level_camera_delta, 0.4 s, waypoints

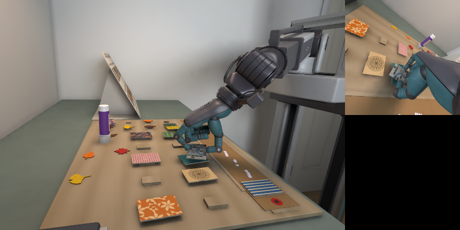R 73 210 447, 1 100 0, -99 1 14, 16, tips 17 22 105, 17 74 105, 7 33 76, -8 29 69, -17 31 61. Base. Camera 1100, 1 26 97, 100 -5 0

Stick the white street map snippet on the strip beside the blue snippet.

R546500476500558498485t500504499i500496499m500500500r500500499l500500501
